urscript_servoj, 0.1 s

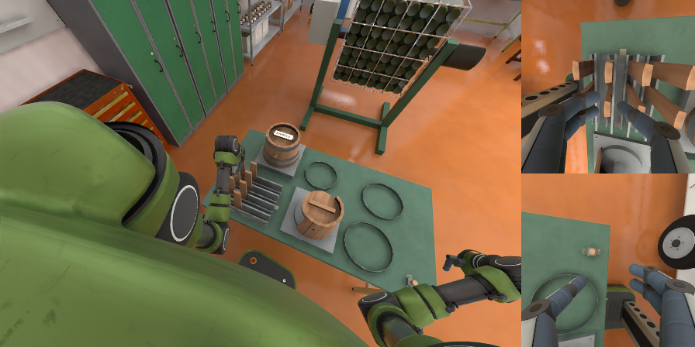R joints 43 14 99 14 -92 120, 427 -575 265, -23 -26 -94, -93 -24 30, 59, tips 0 -39 145, 12 37 146, -12 37 146. L joints 24 -2 114 10 -87 159, 427 368 242, -22 -1 -97, 97 3 -22, 23, tips 0 21 145, 12 -19 146, -12 -20 147. Torso joints 784. Base. Camera 90 32 1004, 44 25 -86, 50 -87 0
servoj([0.7529, 0.2364, 1.7246, 0.2513, -1.6019, 2.0960]) # right
rq_move(136) # right
set_thumb([0.000, -0.039, 0.145]) # right
set_index([0.012, 0.037, 0.146]) # right
set_middle([-0.012, 0.037, 0.146]) # right
servoj([0.4230, -0.0272, 1.9880, 0.1735, -1.5175, 2.7832]) # left
rq_move(208) # left
set_thumb([0.000, 0.021, 0.145]) # left
set_index([0.012, -0.019, 0.146]) # left
set_middle([-0.012, -0.020, 0.147]) # left
set_torso([0.784])
set_base([0.000, 0.000, 0.0000])

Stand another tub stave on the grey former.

servoj([0.7496, 0.2362, 1.7252, 0.2490, -1.6019, 2.0988]) # right
rq_move(135) # right
set_index([0.012, 0.038, 0.146]) # right
set_middle([-0.012, 0.038, 0.146]) # right
servoj([0.4245, -0.0242, 1.9829, 0.1745, -1.5164, 2.7815]) # left
rq_move(207) # left
set_thumb([0.000, 0.020, 0.145]) # left
set_index([0.012, -0.020, 0.146]) # left
set_base([-0.026, -0.038, 0.0343])
